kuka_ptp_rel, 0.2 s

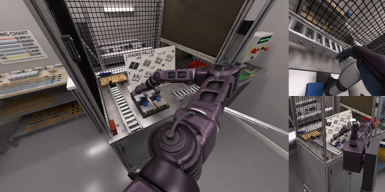R joints 69 110 -89 107 129 -35 -54, 341 -444 76, 12 6 -99, 89 44 14, 77, tips 12 -9 103, 20 81 105, 5 81 105, -8 33 55, -18 33 50. Torso joints 689. Base. Head -60 43. Camera 88 -77 516, 37 -63 -68, -87 -50 0

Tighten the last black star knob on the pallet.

PTP_REL {A1 -0.93, A2 -1.73, A3 1.28, A4 -0.25, A5 -1.66, A6 0.63, A7 2.47}
GRIP(66.2)
SET_thumb({thumb_x 0.9, thumb_y 1.9, thumb_z 0.1})
